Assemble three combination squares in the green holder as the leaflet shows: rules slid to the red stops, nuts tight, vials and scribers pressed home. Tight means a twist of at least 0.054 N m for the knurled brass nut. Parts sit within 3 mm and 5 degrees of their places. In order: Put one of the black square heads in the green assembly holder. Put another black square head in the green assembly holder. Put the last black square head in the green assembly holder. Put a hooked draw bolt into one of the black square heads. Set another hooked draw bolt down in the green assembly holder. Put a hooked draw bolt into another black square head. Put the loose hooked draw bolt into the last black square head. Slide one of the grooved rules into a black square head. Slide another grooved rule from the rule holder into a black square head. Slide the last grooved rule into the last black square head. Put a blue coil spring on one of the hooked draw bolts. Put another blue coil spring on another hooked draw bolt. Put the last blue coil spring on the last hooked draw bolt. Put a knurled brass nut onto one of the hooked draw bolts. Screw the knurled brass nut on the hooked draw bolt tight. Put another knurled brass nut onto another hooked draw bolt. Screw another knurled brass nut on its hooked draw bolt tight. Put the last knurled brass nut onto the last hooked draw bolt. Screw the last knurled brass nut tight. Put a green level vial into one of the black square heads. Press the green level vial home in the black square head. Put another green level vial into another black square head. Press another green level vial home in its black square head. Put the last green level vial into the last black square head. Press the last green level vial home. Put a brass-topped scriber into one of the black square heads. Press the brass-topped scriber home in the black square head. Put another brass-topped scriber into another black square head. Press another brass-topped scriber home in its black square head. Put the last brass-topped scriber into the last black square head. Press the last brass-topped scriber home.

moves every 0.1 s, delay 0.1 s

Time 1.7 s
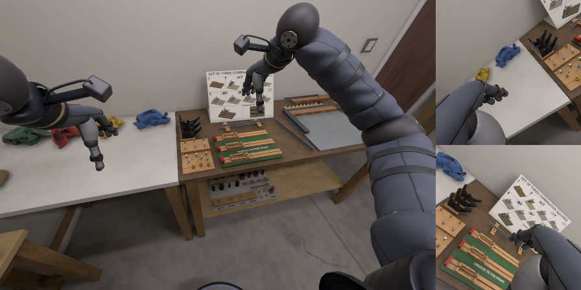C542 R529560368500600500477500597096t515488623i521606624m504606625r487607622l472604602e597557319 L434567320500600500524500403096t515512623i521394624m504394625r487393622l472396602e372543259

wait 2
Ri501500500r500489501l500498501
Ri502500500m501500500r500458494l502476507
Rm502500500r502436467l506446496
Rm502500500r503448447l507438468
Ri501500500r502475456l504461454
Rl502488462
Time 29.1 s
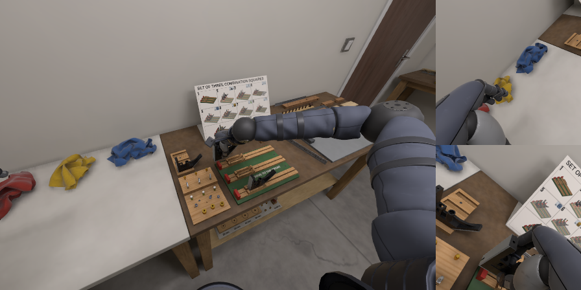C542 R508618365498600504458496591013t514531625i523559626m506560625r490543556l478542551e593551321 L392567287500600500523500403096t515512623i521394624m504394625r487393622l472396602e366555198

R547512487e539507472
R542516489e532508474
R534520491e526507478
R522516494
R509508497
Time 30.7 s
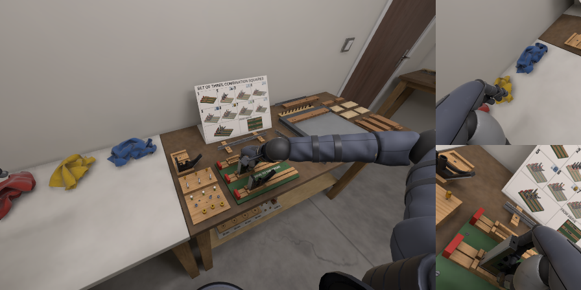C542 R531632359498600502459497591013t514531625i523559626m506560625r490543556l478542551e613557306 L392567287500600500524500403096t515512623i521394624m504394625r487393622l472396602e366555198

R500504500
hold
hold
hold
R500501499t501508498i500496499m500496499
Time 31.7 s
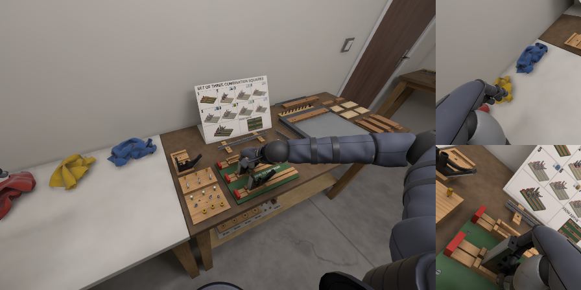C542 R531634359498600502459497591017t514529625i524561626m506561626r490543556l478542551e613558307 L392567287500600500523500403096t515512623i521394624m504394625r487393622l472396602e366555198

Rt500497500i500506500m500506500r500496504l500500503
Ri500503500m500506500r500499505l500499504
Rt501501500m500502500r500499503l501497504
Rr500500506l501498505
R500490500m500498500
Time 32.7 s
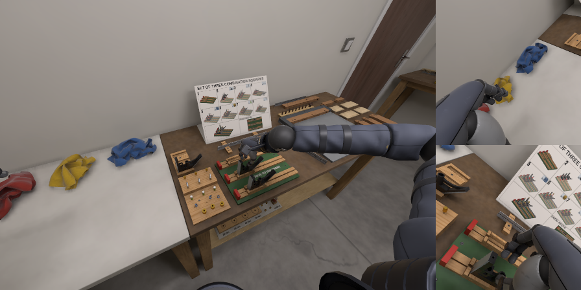C542 R530618359497600502459497591025t515527625i524567625m506567625r490540566l478539559e614551305 L392567287500600500524500403096t515512623i521394624m504394625r487393622l472396602e366555198

R469458503
R459470504
R452483506e461484528
R448497506e454489529
R447508505e452497527
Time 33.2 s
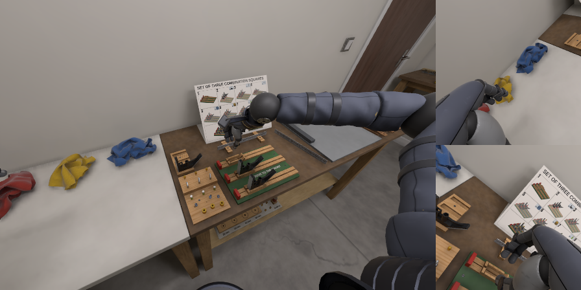C542 R512598361498600502459498591025t515527625i524567626m506567625r490540566l478539560e601542315 L392567287500600500524500403096t515512623i521394624m504394625r487393622l472396602e366555199

R449516505e452504524
R451521506501499500500e454508520
R453525505e453512517
R455529504e455515513
R456531505501500501500e456518510
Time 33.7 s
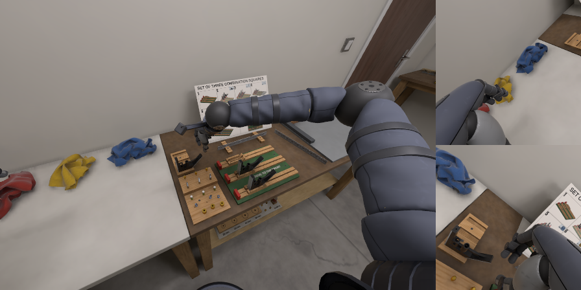C542 R484607364499600502458498591025t515527625i524567626m506567625r490540566l478539560e574544328 L392567287500600500524500403096t515512623i521394624m504394625r487393622l472396602e366555198

R461533504
R469533503
R480526502
R492512501
hold
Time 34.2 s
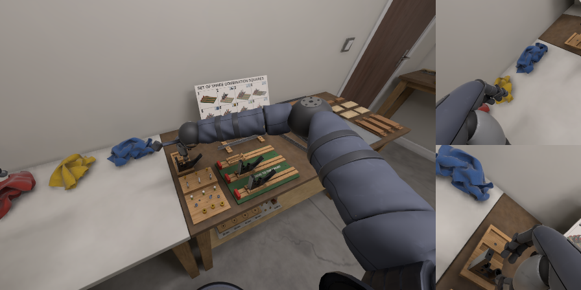C542 R465623366499600502458497591025t515527625i524567626m506567625r490540566l478539560e555554331 L392567287500600500524500403096t515512623i521394624m504394625r487393622l472396602e366555198

R502500500
hold
hold
R500509500
R500519501
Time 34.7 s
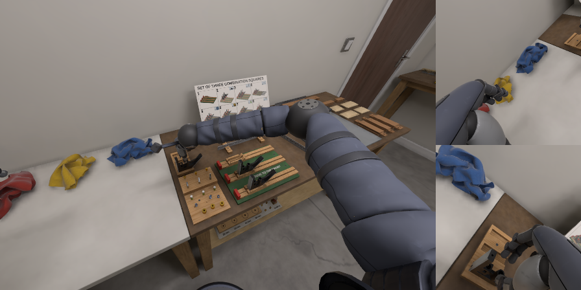C542 R465624366498600503458497591025t515527625i524567625m506567625r490540566l478539560e554555331 L392567287500600500524500403096t515512623i521394624m504394625r487393622l472396602e366555198

R501525500e495512500
R500524500501500500500
R500521500
R500516500
R501510500
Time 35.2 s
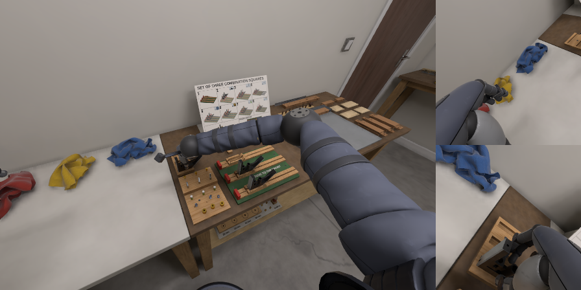C542 R465636366498600504458496591025t515527625i524567626m506567625r490540566l478539560e552561331 L392567287500600500524500403096t515512623i521394624m504394625r487393622l472396602e366555198

hold
hold
hold
Rt500506500i500495500m500495500
hold
Rt500506500i500494500m500495500
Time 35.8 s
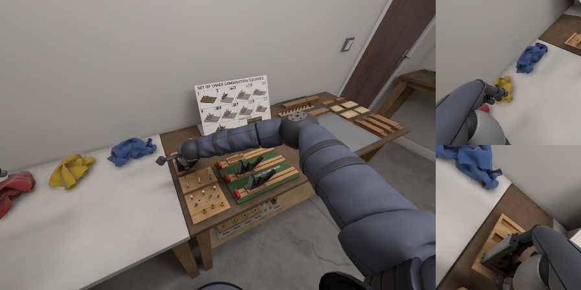C542 R465638366498600504458496591023t515528625i524566626m506566625r490540566l478539560e552563331 L392567287500600500524500403096t515512623i521394624m504394625r487393622l472396602e366555198

Rt500500499i500494500m500495500
Ri500494500m500495500
Rt500504499i500498499m500499499
Rt501512497i499498498m500498498r500500499l501500499
Rt501518496i499496498m500497498r500500497l501500497
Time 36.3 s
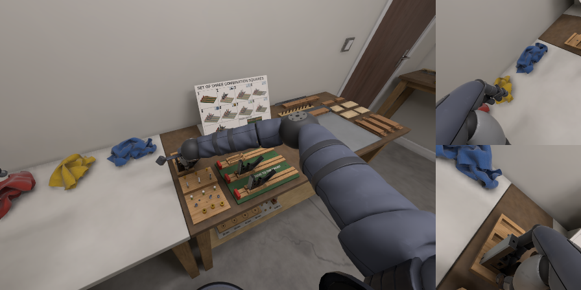C542 R465638366498600504458496591015t515529624i524559626m506560626r490540566l478539560e552563331 L392567287500600500524500403096t515512623i521394624m504394625r487393622l472396602e366555198

R501495500t502518495i499494498m500495498
R503488501t501515496i499493498m500493498r500500497l501500497
R513482503i499491497m500492496r500500497l501500497
R529481505e529484500
R541481507r500500497l500500498e538482499
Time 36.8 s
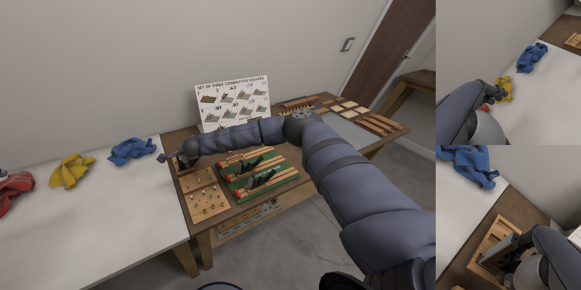C542 R468635366499600504458496591013t515533624i524561626m507561626r490540562l479539556e556560331 L392567287500600500524500403096t515512623i521394624m504394625r487393622l472396602e366555198

R546484508m499493497r500500497l500500498e542486495
R547488509e544489492
R547490509e542492490
R546490509t502515495i498493498r499501498l500501499e540493488
R547490508e540492485
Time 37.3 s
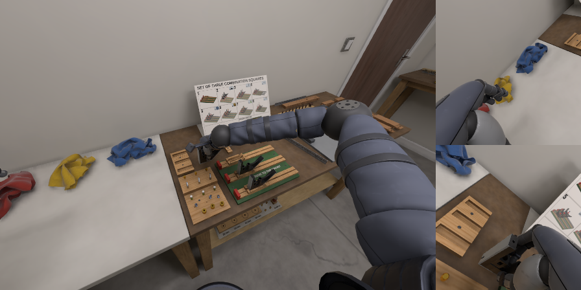C542 R492628371498600504458496591013t515532625i524560625m506561625r491540559l479539553e578554327 L392567287500600500524500403096t515512623i521394624m504394625r487393622l472396602e366555198

R548493508e539494483
R548494508r500501499l500501499e536497482
R542499508e529498484
R534508506e521501487
R522509504r500501499l500501499
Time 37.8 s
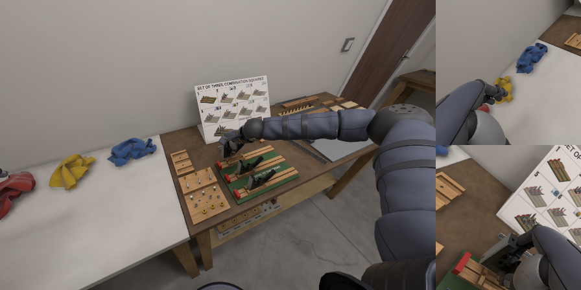C542 R517625376498600504458496591013t515533625i523561626m506561625r490541557l478541552e598552319 L392567287500600500523500403096t515512623i521394624m504394625r487393622l472396602e366555198

R509504502
hold
hold
hold
hold
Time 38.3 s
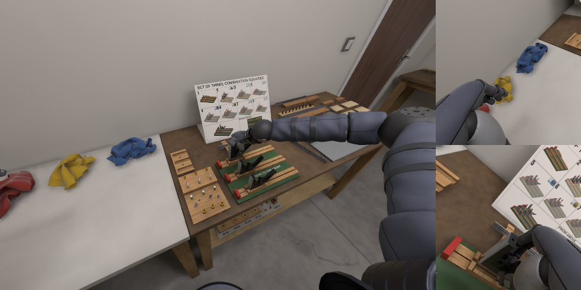C542 R523627377498600504458496591013t515533624i523561626m506561625r490542556l478542551e601552316 L392566287500600500524500403096t515512623i521394624m504394625r487393622l472396602e366555198

R501502500499498501500
R502506500498497502500
R502507500
R501507499
R500506499
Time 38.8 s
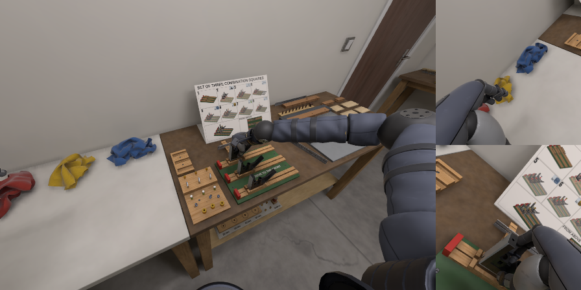C542 R523630377497600502456497590013t515533624i523561626m506561625r490542556l478542551e601553316 L392566287500600500523500403096t515512623i521394624m504394625r487393622l472396602e366555198

R500505500
R500504500
R500504500
hold
R500501499
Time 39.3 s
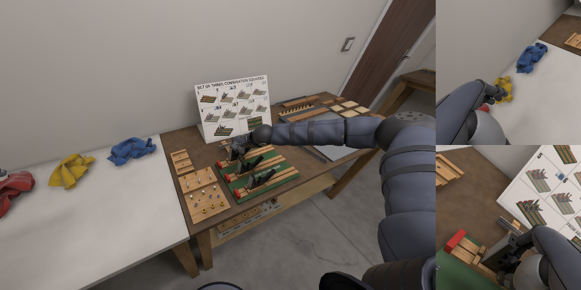C542 R523633377497600502456497590013t515532625i523561626m506561625r490542556l478542551e601555317 L392566287500600500524500403096t515512623i521394624m504394625r487393622l472396602e366555199

hold
hold
R500502500t501511497i499494498m500495498r500501500
Rt500504499i500498499m500498499
Rt500499500i500501500m500501500r500499500
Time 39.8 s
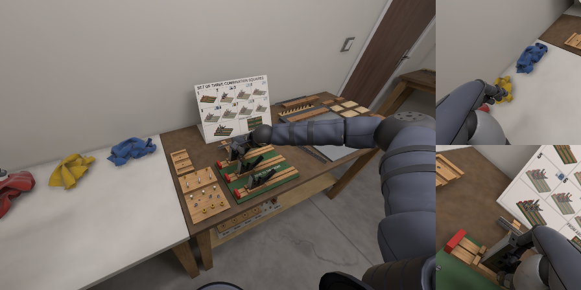C542 R523633377497600502456497590013t515533624i523561626m506561625r490543556l478542551e601555317 L392566287500600500524500403096t515512623i521394624m504394625r487393622l472396602e366555199

Rt500498500i500502500m500502500r500499500
Rt500496500i500503500m500503500
Rt500495500i500504500m500504500
Rt500494500r500499502l500498504
Rr500499506l500499503
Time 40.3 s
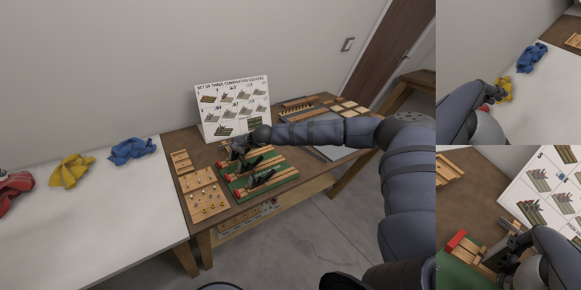C542 R523633377497600502456497590022t515528624i524566626m506564625r490542556l478542551e601555317 L392566287500600500524500403096t515512623i521394624m504394625r487393622l472396602e366555199

R500499500t500499500m500503500l501498506
R500488500m500503501l501499502
R500477500r500500502l500500502
R500471500r500500502l500500502e503483497
R500472500m500499500
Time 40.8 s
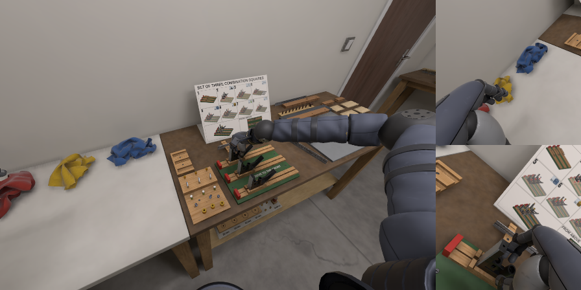C542 R523627377496600502456497590026t515526624i524567626m506568626r490541562l478540556e602553316 L392566287500600500523500403096t515512623i521394624m504394625r487393622l472396602e366555198

R500483500r500500502
Rr500500502l500500502
R500500500
Rr500500502
Rl501500501
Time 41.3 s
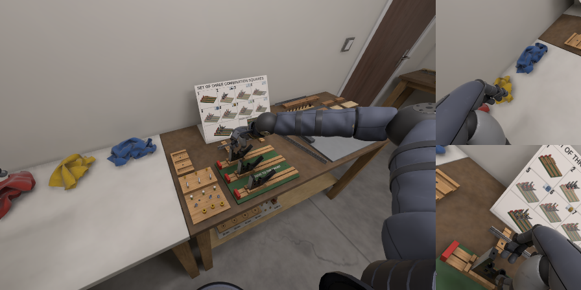C542 R523622377497600502456497590025t515526624i524567626m506567626r490541565l478540559e602549315 L392567287500600500523500403096t515512623i521394624m504394625r487393622l472396602e366555198

Rt500496501i500506501m500496497
Rt500485502i498518502m499484486
Rt500472501i497531500m499477467
Rt501470499i494530498m500483461
Rt500475497i494521496m501493466
Rt500486497i495510497m501499481
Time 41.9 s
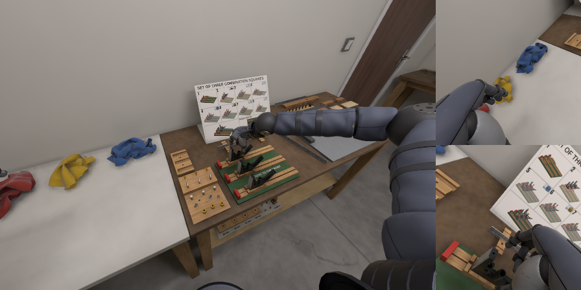C542 R523621377497600502456497590053t515502626i521596627m505544594r490541566l479540560e603549315 L392567287500600500524500403096t515512623i521394624m504394625r487393622l472396602e366555198

hold
Rm500500497
R500497500t500505501i499496501
R497483497t500511501i499488502m500500499
R492468492501501500500t500513501
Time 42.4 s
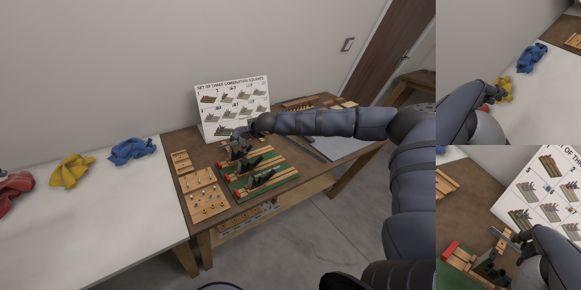C542 R523621377497600502456497590070t515489623i515605624m506544575r490541566l479540560e603549315 L392567287500600500524500403096t515512623i521394624m504394625r487393622l472396602e366555198

R482468481t500512500i500487500
R472478471501500500500t500512500i500489500
R466495466501500499500t500512500i500490500e484493510
R464508465502501500500t500513500i500488500e478498514
R465518466t500511500i500489500
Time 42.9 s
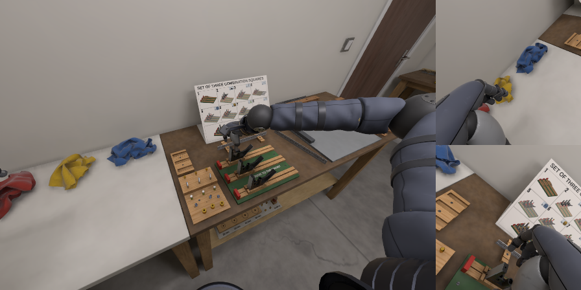C542 R512609366497600504457495590041t515509624i515585626m506543574r490541566l479540560e599544317 L392567287500600500524500403096t515512623i521394624m504394625r487393622l472396602e366555199

R468523468501501500500t500510500i500489500
R474527473t500509500i500487500
R481527480501500500500t500509500i500488500
R490518489t500509500i500493500
R497506497t500504500i500496500
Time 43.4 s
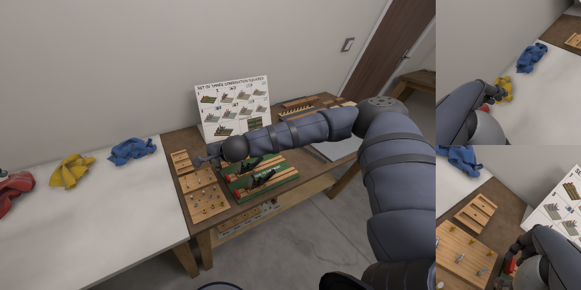C542 R496622350497600506458493590016t515524625i515567626m506543574r490541566l479540560e586551325 L392567287500600500523500403096t515512623i521394624m504394625r487393622l472396602e366555198

Rt500504500
Rt500503499i501494499m500500499r500500499l500500499
Rt500502500i500499500m500501500l500499500
R500500500
R498503499500501500500e495498502
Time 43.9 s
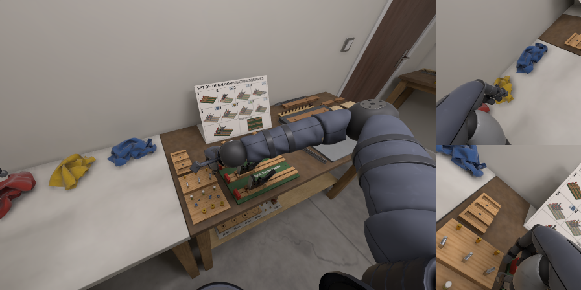C542 R495623349497600507458493590006t515531624i516561625m506543574r490541566l479539559e585552325 L392567287500600500523500403096t515512623i521394624m504394625r487393622l472396602e366555198

R495509497
R494513496500501500500r500500501
R497514498
R499510500
hold
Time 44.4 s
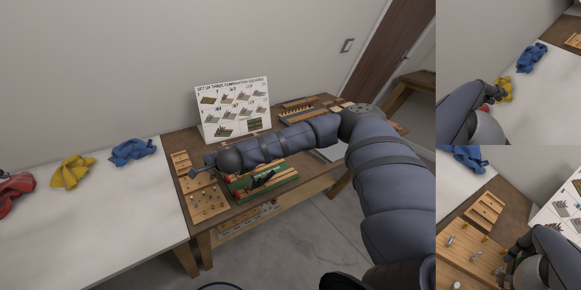C542 R494629348497600507459493591008t515531625i515563626m506544574r490540566l479539560e582556326 L392568287500600500523500403096t515512623i521394624m504394625r487393622l472396602e366555198

hold
hold
Rt500505500i501494500
Rt500506500
Rt500506500i501493500
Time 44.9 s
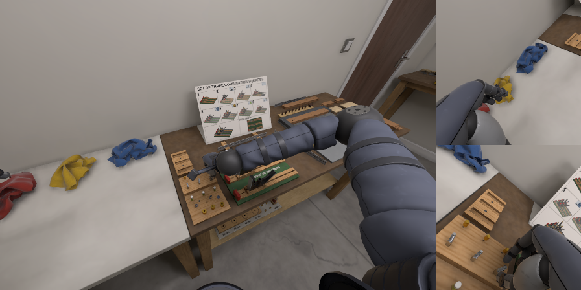C542 R494630348497600507459493591004t515533625i516560626m506544574r490540566l479539560e582556326 L392568287500600500524500403096t515512623i521394624m504394625r487393622l472396602e366555198

Rt500506500i501493500
Rt500505500i501493500
Rt500502499i500495499
Rt500505498i500494498m500499499r500500498l500501499
Rm500500497r500500497l500500498
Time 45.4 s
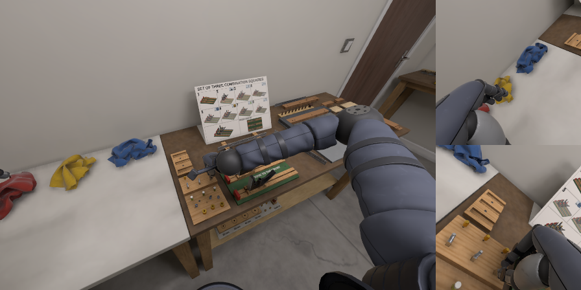C542 R494630348497600507459493591000t515536625i516553626m506544574r490540566l479539560e582556326 L392568287500600500523500403096t515512623i521394624m504394625r487393622l472396602e366555198

R501499500i501497499l501500497
R501490500t501507498m500500497r500500497l500500497
R502479500m500500497
R514470499499500501500
R528465497499500502500i500499499m500500498r499501498l500501499
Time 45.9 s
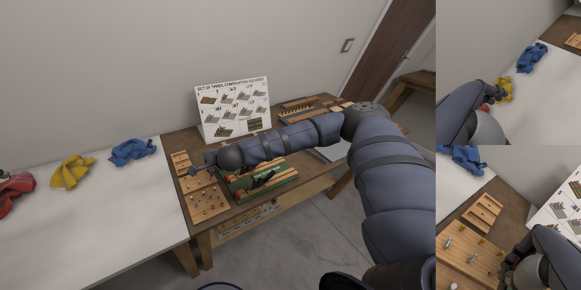C542 R495624348497600506459493591000t515536625i517552626m506544570r491540562l479539556e583554326 L392568287500600500524500403096t515512623i521394624m504394625r487393622l472396602e366555198

R538465496499500503500e547481475
R543468495498499504500e549484468
R545471495497499504500e552490461
R546474495498500503500e550498457
R548478495498500503500e547504452
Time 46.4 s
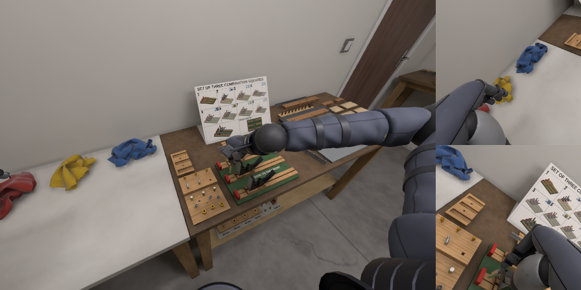C542 R516607346490599503459493591000t515536625i517552626m506544568r490541561l478540555e607546311 L392568287500600500523500403096t515512623i521394624m504394625r487393622l472396602e366555198

R549482495498499503500e543507448
R550494495498499504500
R547507495498500504500
R533523496498500503500
R516533499
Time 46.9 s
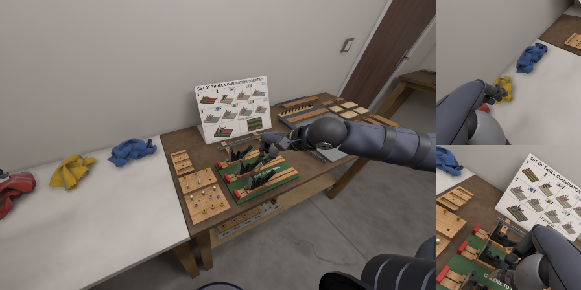C542 R541603343483599500459493591000t515536625i517552626m506544568r490541561l478540555e629552283 L392568287500600500523500403096t515512623i521394624m504394625r487393622l472396602e366555198

R505525500499500500500
hold
hold
hold
hold
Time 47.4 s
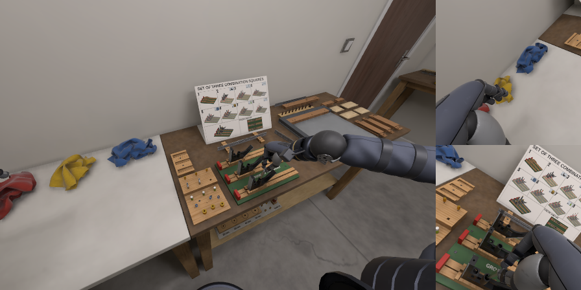C542 R544612342482598499459494591000t515536625i517552626m506544568r490541561l478540555e631555279 L392568287500600500523500403096t515512623i521394624m504394625r487393622l472396602e366555198

hold
R500501501499504500500
R499501501498508500500
R499501501497510499500
R499501501497509499500
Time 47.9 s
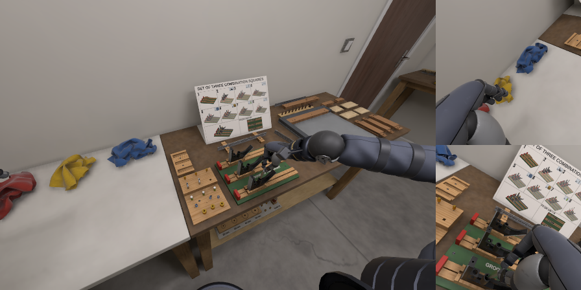C542 R544612343482598498466496594000t515536625i517552626m506544568r490541561l478540555e631555280 L392568287500600500523500403096t515512623i521394624m504394625r487393622l472396602e366555198

R500505500499505499500
R500508500
R500508500500500500500
R500505500500500500500
R497503498502500496500
